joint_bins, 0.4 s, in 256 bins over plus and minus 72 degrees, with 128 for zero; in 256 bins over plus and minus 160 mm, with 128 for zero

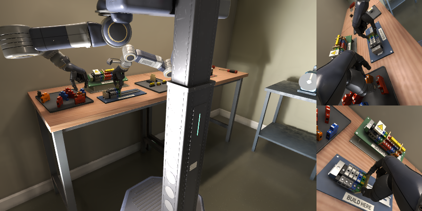R joints 9 43 -79 105 6 -101 74, 416 31 891, 2 -1 -100, 100 -2 2, 21, tips 15 22 124, 16 71 125, 7 45 63, -11 43 56, -22 42 51. L joints 71 82 -101 92 120 -61 -71, 433 245 917, 0 -5 -100, -17 98 -5, 23, tips 15 -21 125, 15 -73 126, 6 -44 74, -9 -40 66, -21 -39 59. Torso joints 590. Base. Camera -579 570 1235, 70 -60 -39, -65 -76 3

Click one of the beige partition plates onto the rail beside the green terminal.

128 128 128 128 128 128 128 56 127 114 131 127 142 131 128 128 128 128 128 128 128 128 128 128 128 129 126 128 125 126 61 128 128 128 128 128 128 128 128 128 128 128 128 128 128 128 128 128 128 128
